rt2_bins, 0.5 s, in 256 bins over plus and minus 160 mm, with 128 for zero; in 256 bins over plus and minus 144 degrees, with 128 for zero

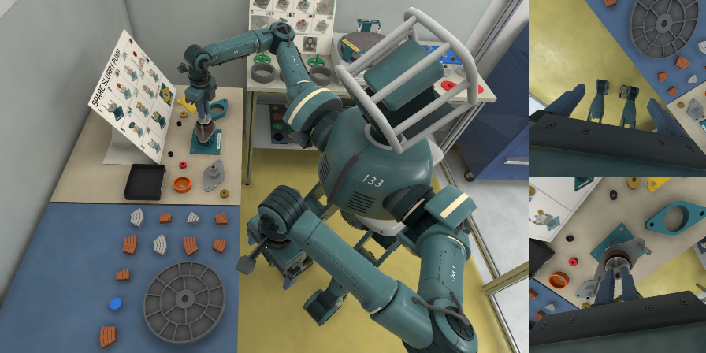R 237 -528 143, -1 0 -100, -90 -43 1, 14. L 413 56 247, 0 0 -100, 0 -100 0, 110. Base. Camera 627 235 889, -42 -45 -79, -79 61 8

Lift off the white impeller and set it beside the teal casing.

0 108 108 152 128 128 127 255 128 128 128 128 128 128 0 128 128 128
